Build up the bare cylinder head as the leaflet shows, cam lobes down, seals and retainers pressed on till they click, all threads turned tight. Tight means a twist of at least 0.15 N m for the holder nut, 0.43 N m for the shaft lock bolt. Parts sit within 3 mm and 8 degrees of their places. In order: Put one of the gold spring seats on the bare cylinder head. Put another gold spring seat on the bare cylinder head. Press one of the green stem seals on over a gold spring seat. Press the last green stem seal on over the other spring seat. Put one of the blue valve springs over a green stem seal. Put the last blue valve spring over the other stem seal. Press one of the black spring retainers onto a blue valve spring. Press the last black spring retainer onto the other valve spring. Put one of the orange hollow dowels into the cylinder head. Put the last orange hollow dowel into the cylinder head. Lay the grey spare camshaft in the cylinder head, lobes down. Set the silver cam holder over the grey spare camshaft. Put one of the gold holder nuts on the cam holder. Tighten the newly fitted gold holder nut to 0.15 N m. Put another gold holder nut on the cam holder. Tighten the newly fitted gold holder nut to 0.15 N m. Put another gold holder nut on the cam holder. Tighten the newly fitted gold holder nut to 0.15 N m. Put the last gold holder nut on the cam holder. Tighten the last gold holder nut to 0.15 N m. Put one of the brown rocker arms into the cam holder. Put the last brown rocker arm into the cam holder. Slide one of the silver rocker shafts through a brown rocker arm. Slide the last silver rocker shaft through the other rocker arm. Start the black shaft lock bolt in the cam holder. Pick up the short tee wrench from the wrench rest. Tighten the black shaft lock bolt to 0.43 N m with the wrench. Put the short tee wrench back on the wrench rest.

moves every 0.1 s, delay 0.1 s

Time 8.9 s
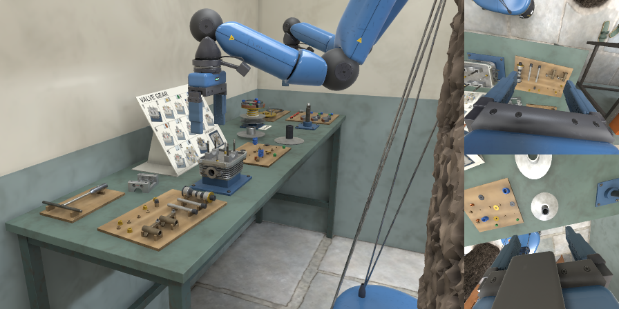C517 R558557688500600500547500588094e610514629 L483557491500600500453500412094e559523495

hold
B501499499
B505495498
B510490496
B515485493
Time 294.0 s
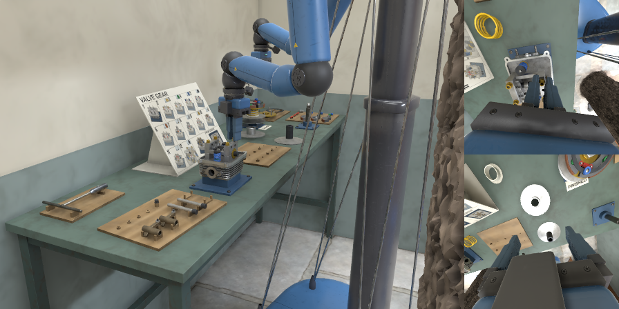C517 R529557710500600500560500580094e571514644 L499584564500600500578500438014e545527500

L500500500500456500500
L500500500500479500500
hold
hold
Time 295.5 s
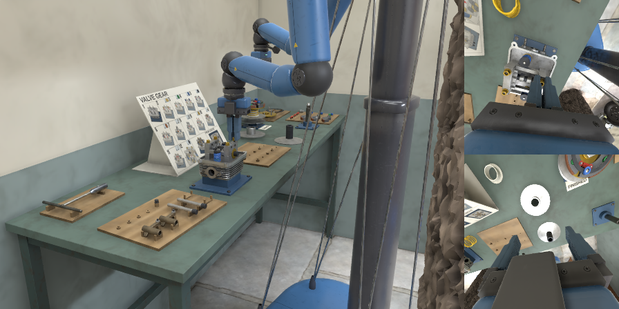C517 R529557710500600500560500580094e571514644 L499584564500600500591500459009e545527500

L500500500501557500500
L500500500501557500500
L500500500500557500500
L500500500500557500500
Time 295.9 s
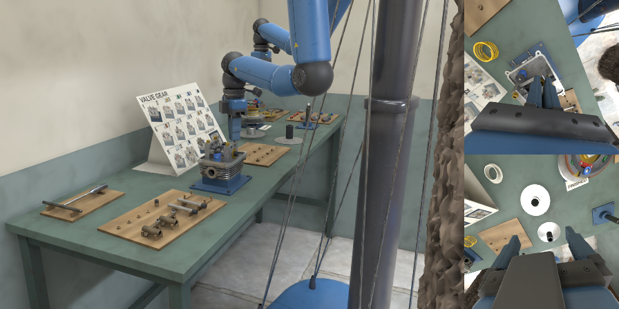C517 R529557710500600500560500580094e571514644 L499584564500600500528500404009e546527499

L500500500500557500500
L500500500500557500500
L500500500500557500500
L500500500500557500500
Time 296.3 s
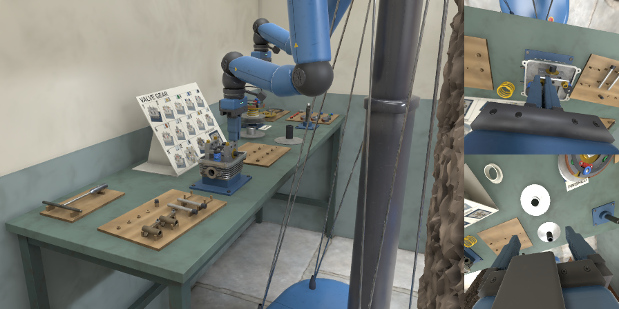C517 R529557710500600500560500580094e571514644 L499584564500600500444500417009e545527499

L500500501500557500500
L500500501500557500500
L500500501500556500500
L500500501500556500500
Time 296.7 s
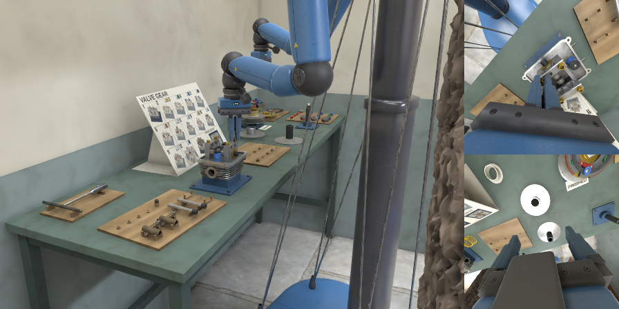C517 R529557709500600500560500580094e571514644 L499584564500600500401500490009e545527499

L500500501500557500500
L500500501500557500500
L501500501501557500500
L501500501501557500500
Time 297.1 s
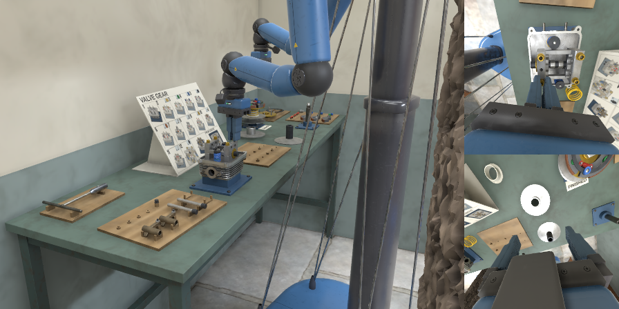C517 R529557710500600500560500580094e571514644 L498584564500600500428500569009e545527500

L501500500500557500500
L501500500500557500500
L501500500500557500500
L501500500500557500500
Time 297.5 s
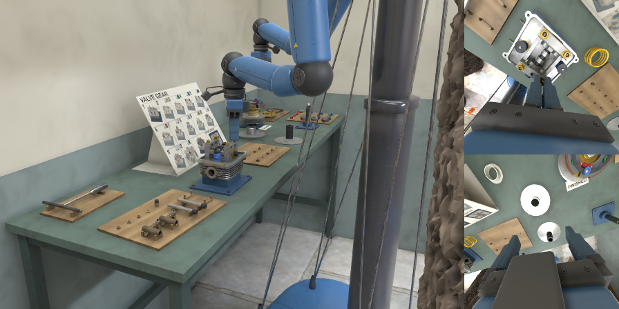C517 R529557710500600500560500580094e571514644 L498584564500600500517500598009e545527499

L501500500500544500500
L501500500500521500500
hold
hold
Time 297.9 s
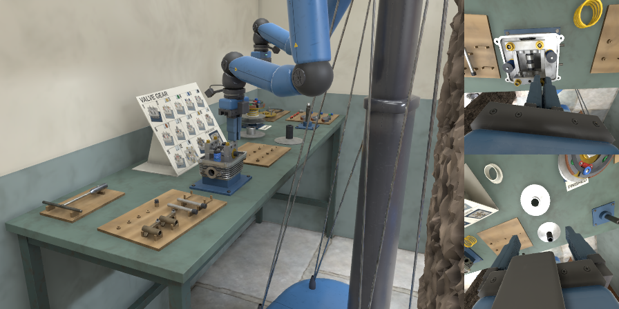C517 R529557710500600500560500580094e571514644 L498584564500600500563500577009e545527499

L501500500500499499510
L501500500500499499505
L501500500500500500500
hold
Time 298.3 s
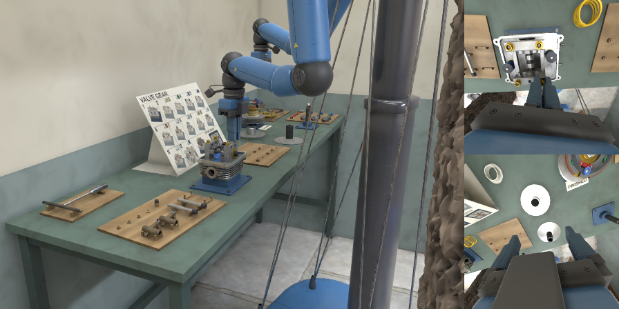C517 R529557710500600500560500580094e571514644 L498584564500600500563500577009e545527499

hold
hold
L500499500500496500500
L499499500500476500500
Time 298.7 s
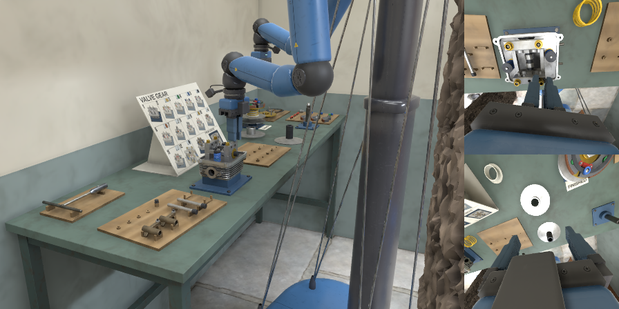C517 R529557710500600500560500580094e571514644 L499584564500600500564500577014e545527499

L500500500500454500500
L500500500500445500500
L500500499500443500500
L500500500500443500500
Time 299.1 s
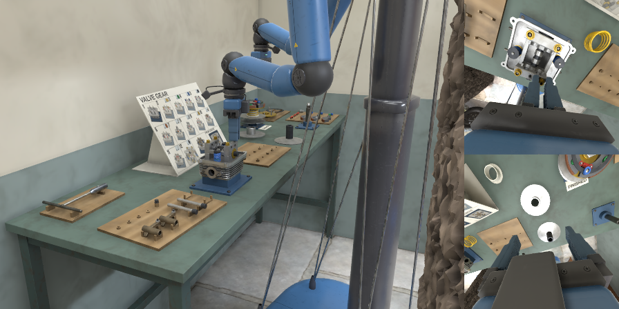C517 R529557710500600500560500580094e571514644 L499584564500600500511500599014e545527499

L500500500500443500500
L500500500500443500500
L500500500500443500500
L500499500500443500500
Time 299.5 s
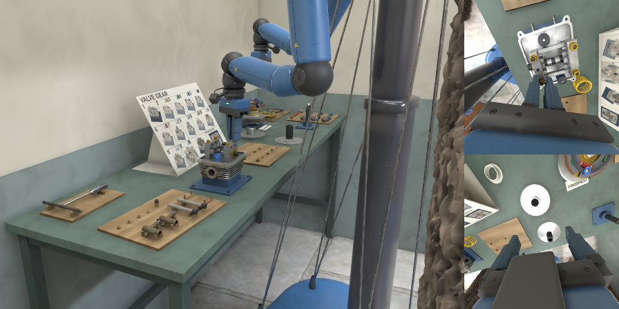C517 R529557710500600500560500580094e571514644 L499584564500600500430500572014e545527499

L500499500500443500500
L500500500500444500500
L501500500500444500500
L501500500500443500500
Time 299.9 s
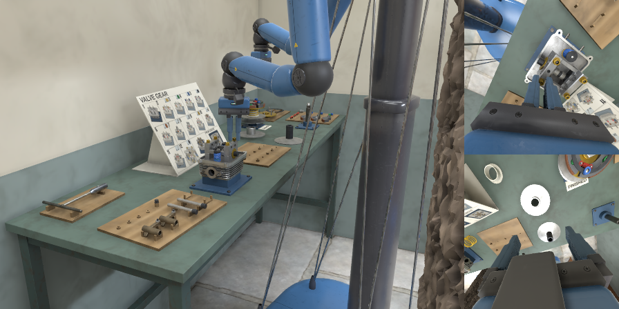C517 R529557710500600500560500580094e571514644 L498584564500600500400500493014e545527499

L500500499500443500500
L500500499500443500500
L500499500500443500500
L500499500500443500500
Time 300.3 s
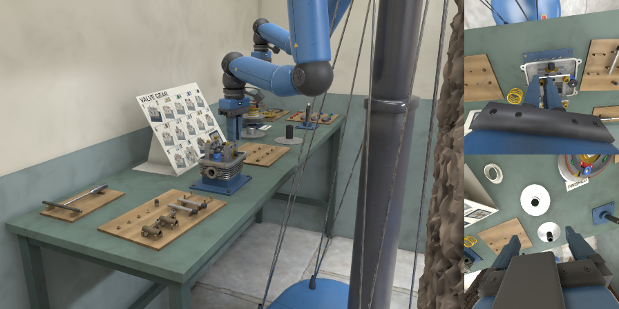C517 R529557710500600500560500580094e571514644 L499584564500600500441500419014e545527499

L500500500501443500500
L500500500501444500500
L500500500500444500500
L500500500500443500500
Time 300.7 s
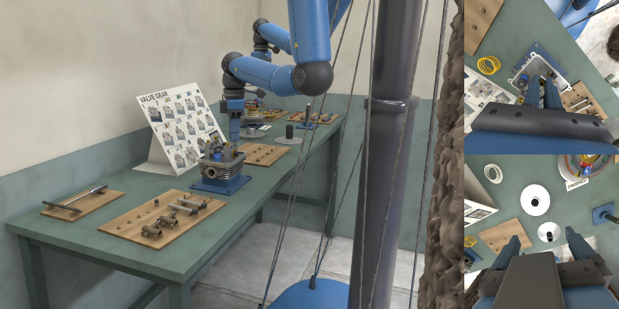C517 R529557710500600500560500580094e571514644 L499584564500600500524500403014e546527499

L500500500500443500500
L500500500500443500500
L500499500500447500500
L500499500500468500500
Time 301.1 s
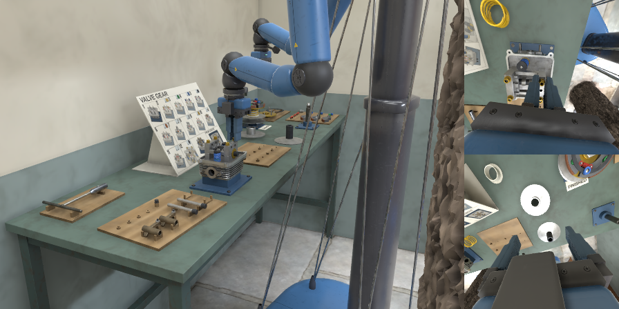C517 R529557710500600500560500580094e571514644 L498584564500600500590500456014e545527499

L500500500500489500500
hold
hold
L501500500500500500486
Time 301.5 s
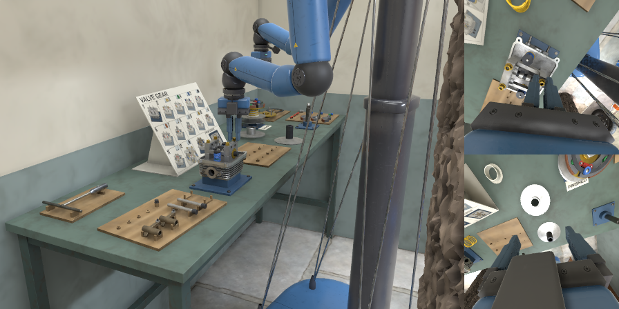C517 R529557710500600500560500580094e571514644 L499584564500600500599500484014e545527500

hold
hold
L500499499
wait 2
L500500500500504500500
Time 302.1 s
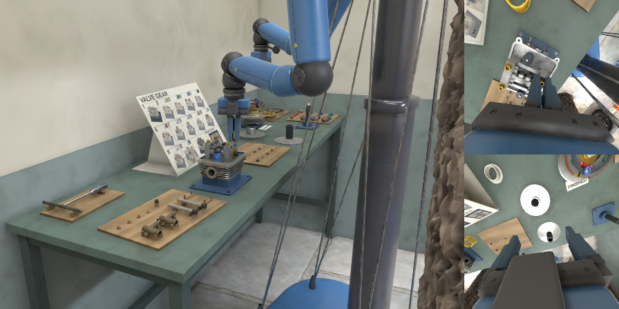C517 R529557710500600500560500580094e571514644 L499584564500600500599500484009e545527499

L500500500500524500500
L500500500500546500500
L500500500500555500500
L500500500500557500500
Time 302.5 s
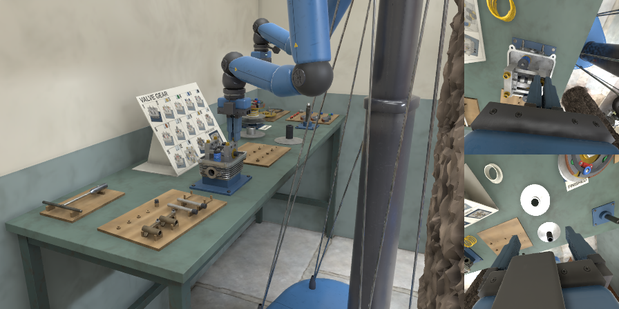C517 R529557710500600500560500580094e571514644 L499584564500600500586500450009e545527499

L500500500500557500500
L500500500500557500500
L500500500500556500500
L500500500500556500500
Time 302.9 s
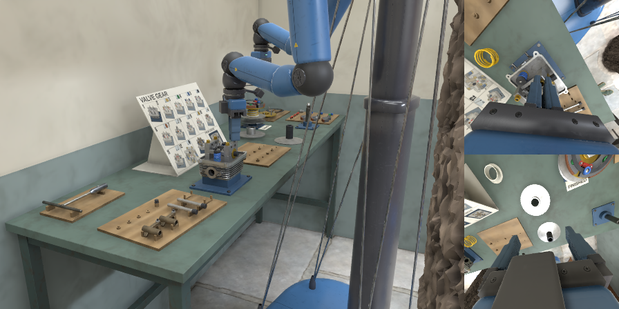C517 R529557710500600500560500580094e571514644 L499584564500600500517500401009e545527499

L500500500500557500500
L500500500500557500500
L500500500500557500500
L500500500500557500500
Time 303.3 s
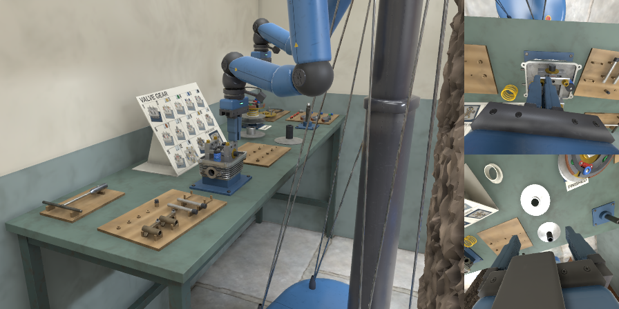C517 R529557710500600500560500580094e571514644 L499584564500600500436500423009e546527499

L500500501500557500500
L500500501500557500500
L500500501500557500500
L500500501500557500500
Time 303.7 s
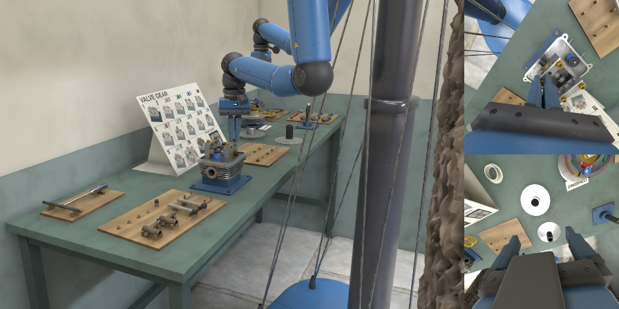C517 R529557709500600500560500580094e571514644 L499584564500600500400500500009e546527499

L500500501500557500500
L501500501500557500500
L501500501500556500500
L501500500500557500500
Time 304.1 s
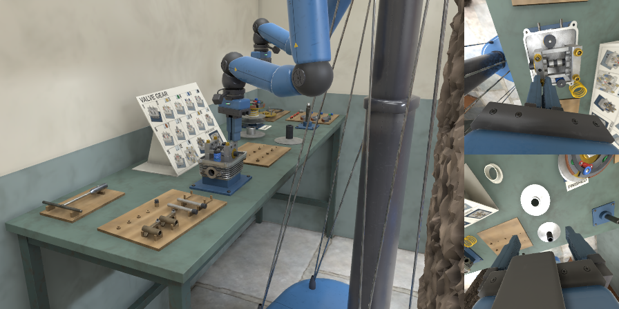C517 R529557710500600500560500580094e571514644 L498584564500600500436500577009e545527499

L501500500500557500500
L501500500500557500500
L501500500500557500500
L501500500500553500500
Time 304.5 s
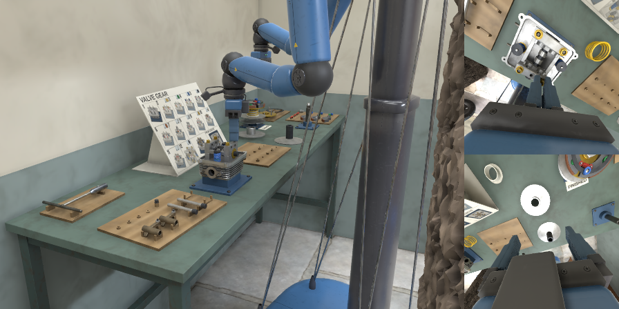C517 R529557710500600500560500580094e571514644 L498584564500600500518500598009e545527499

L501500500500532499500
L501499500500511499500
L501499500500502500500
hold
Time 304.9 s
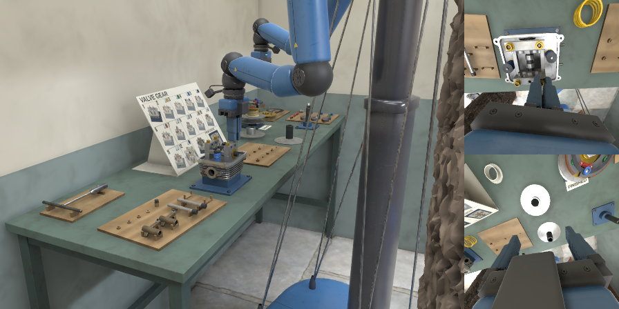C517 R529557710500600500560500580094e571514644 L498584564500600500563500577009e545527499

L501499500500500500510
L501499500500500500505
hold
hold
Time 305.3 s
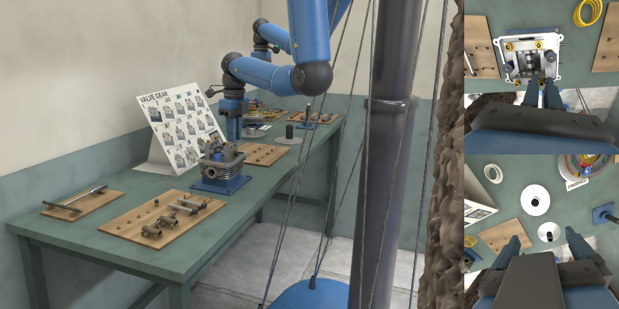C517 R529557710500600500560500580094e571514644 L499584564500600500564500577019e545527499

hold
hold
L499500500500495500500
L500500500500475500500
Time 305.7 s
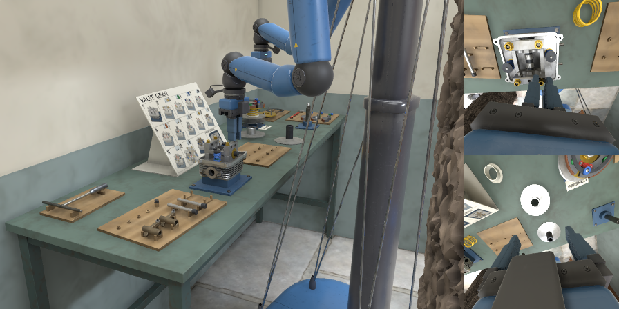C517 R529557710500600500560500580094e571514644 L499584564500600500563500578014e545527499

L500500500500454500500
L500500499500446500500
L500500499500444500500
L500500500500443500500
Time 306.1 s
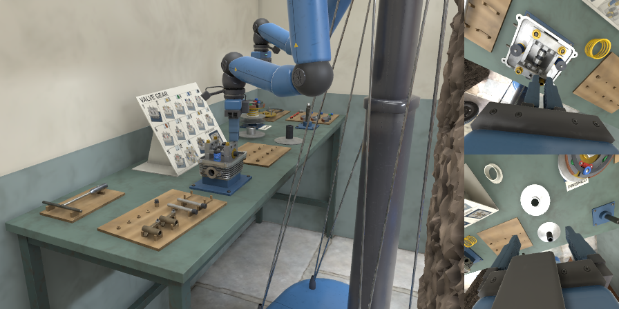C517 R529557710500600500560500580094e571514644 L499584564500600500500500600014e545527499

L500500500500443500500
L500500500500443500500
L500499500500443500500
L500499500500443500500
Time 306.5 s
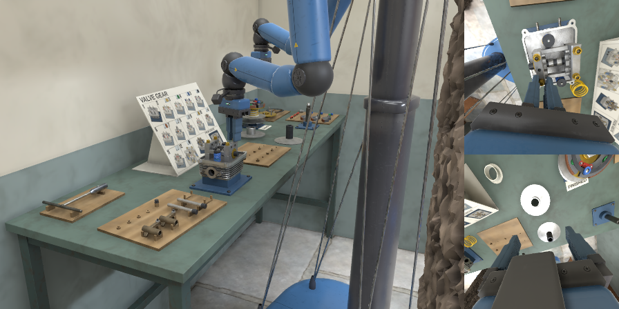C517 R529557710500600500560500580094e571514644 L498584564500600500423500564014e545527499

L501500500500443500500
L501500500500443500500
L500500500500443500500
L500500500500443500500
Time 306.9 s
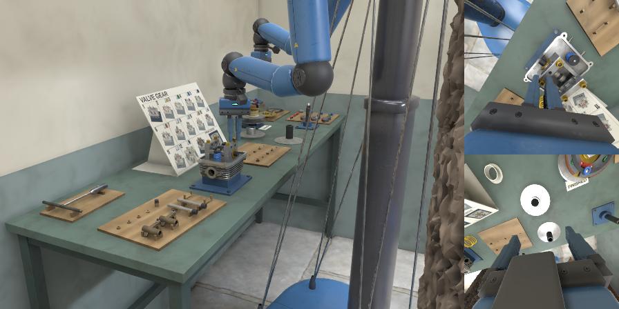C517 R529557710500600500560500580094e571514644 L499584564500600500402500482014e545527499

L500500500500443500500
L500500500500444500500
L500499500500444500500
L500499500500443500500
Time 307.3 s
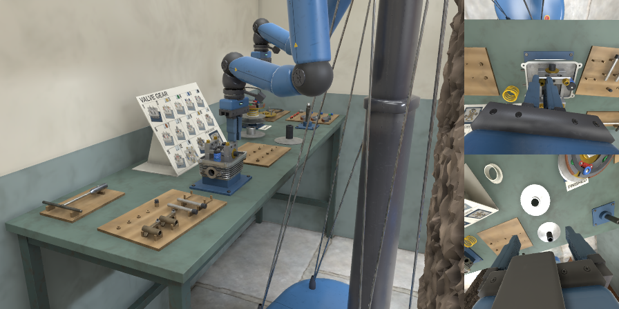C517 R529557710500600500560500580094e571514644 L499584564500600500450500413014e545527499

L500500500500443500500
L500500499500444500500
L500500500500443500500
L500500500500443500500
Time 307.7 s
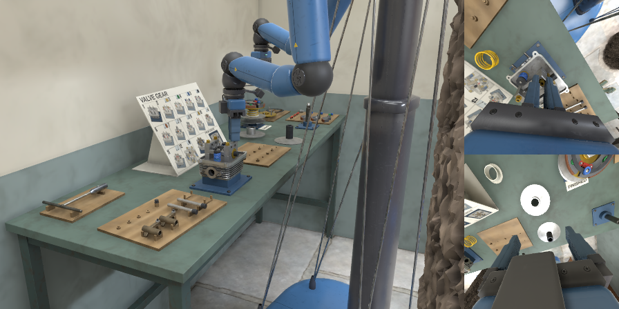C517 R529557710500600500560500580094e571514644 L499584564500600500534500406014e545527500

L500500500500443500500
L501499500500443500500
L501499500500447500500
L500500499500468500500
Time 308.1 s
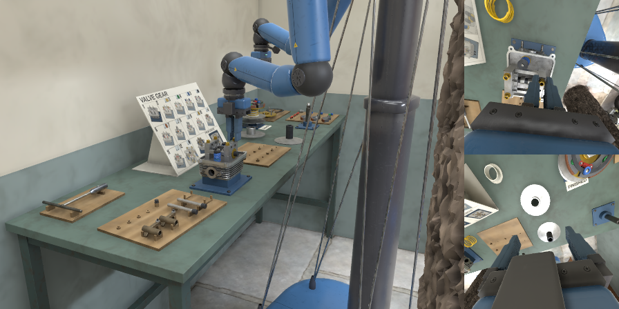C517 R529557710500600500560500580094e571514644 L499584564500600500594500466014e545527500

L500500499500489501500
L500500500
hold
hold
hold
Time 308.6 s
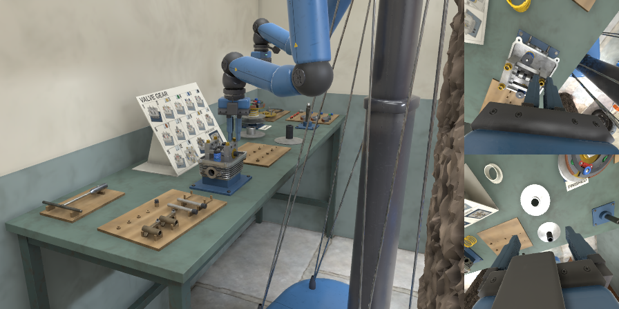C517 R529557710500600500560500580094e571514644 L499584564500600500599500484014e545527499

L500500500500500500486
hold
hold
hold
hold
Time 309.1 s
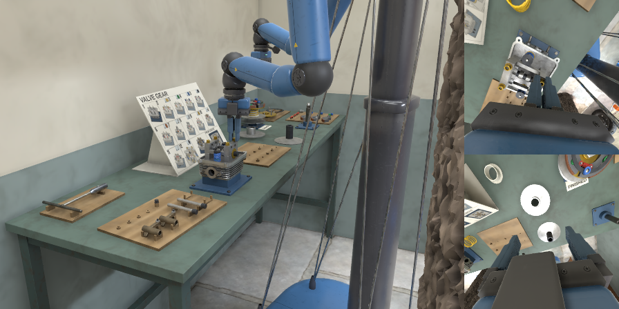C517 R529557710500600500560500580094e571514644 L499585564500600500599500484009e545527499

hold
L500499500500513500500
L500499500500537500500
L500499500500552500500
L500499500500556500500
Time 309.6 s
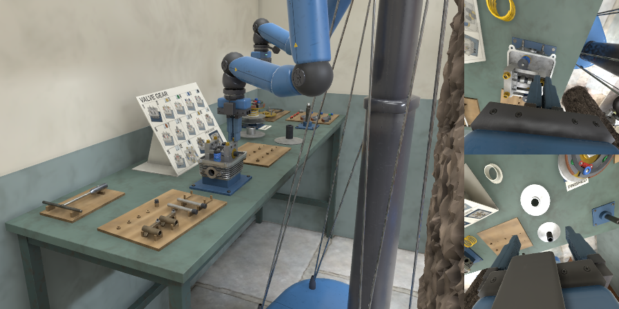C517 R529557710500600500560500580094e571514644 L499585564500600500586500449009e545527499

L500499500500556499500
L500499500500557499500
L500499500500557500500
L500499500500557500500
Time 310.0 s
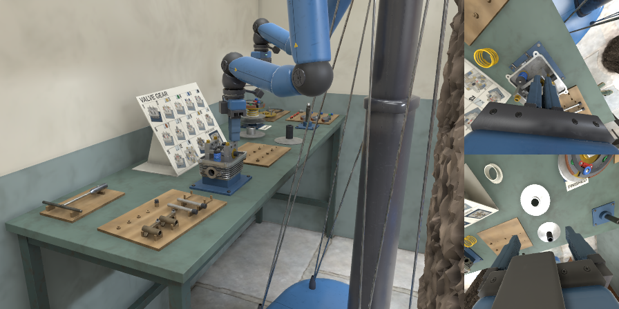C517 R529557710500600500560500580094e571514644 L499585564500600500517500401009e545527499

L500499500500557500500
L500499500500556500500
L500499500500556500500
L500499500500557500500
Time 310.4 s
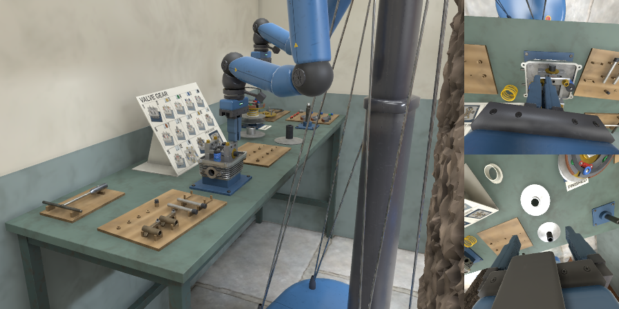C517 R529557710500600500560500580094e571514644 L499585564500600500436500423009e545527499

L500499500500557500500
L500499500500557500500
L500499500500557500500
L500499500500557500500
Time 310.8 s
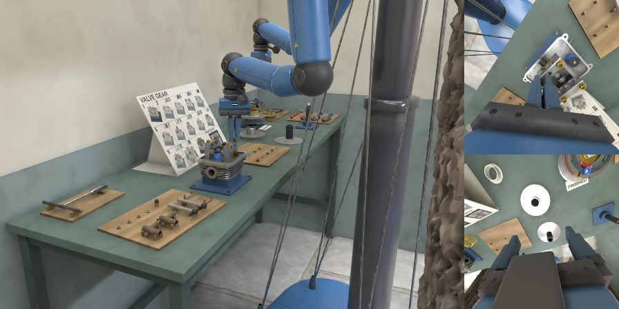C517 R529557710500600500560500580094e571514644 L499585564500600500400500500009e546527499

L500499500500557500500
L500499500500557500500
L500499500500557500500
L501499500500557500500
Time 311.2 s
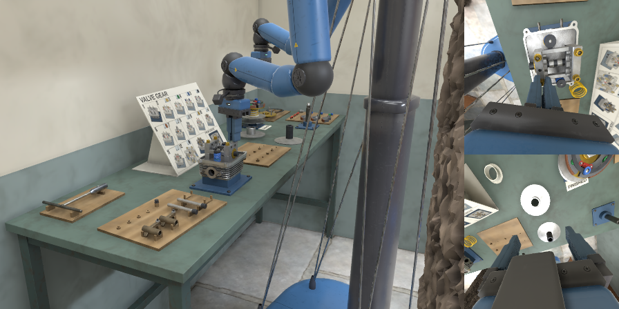C517 R529557710500600500560500580094e571514644 L498585564500600500436500577009e546527499

L501499500500557500500
L501499500500557500500
L501499500500557500500
L501499500500557500500
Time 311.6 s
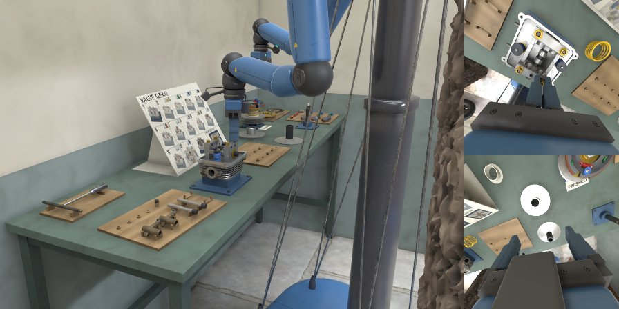C517 R529557710500600500560500580094e571514644 L498585564500600500518500598009e545527499

L501499500500543500500
L501499500500520500500
hold
L501499500500501500500
